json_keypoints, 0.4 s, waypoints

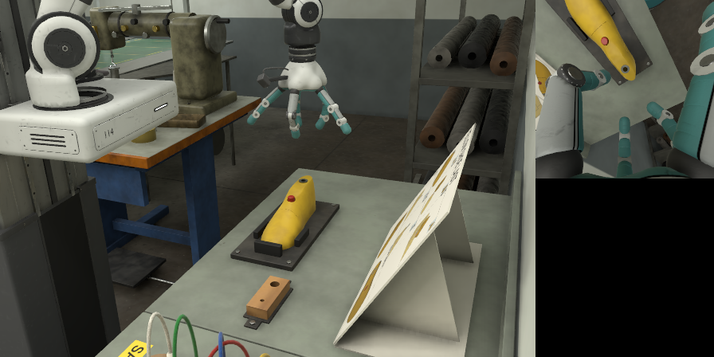R 422 311 223, 0 0 -100, 10 100 0, 70, tips 0 -43 147, 112 -37 129, 25 34 146, -25 35 146, -113 -37 129. Camera 729 -790 568, -31 87 -38, 94 33 -4
{"arm": {"points": [422.1, 311.0, 343.1, 417.5, 266.4, 223.1, 426.5, 355.7, 223.1], "thumb": [0.0, -43.2, 146.6], "index": [112.3, -36.7, 129.0], "middle": [25.0, 34.3, 146.5], "ring": [-25.5, 34.6, 146.2], "little": [-112.7, -36.5, 129.0]}}

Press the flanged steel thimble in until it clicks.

{"done": true}
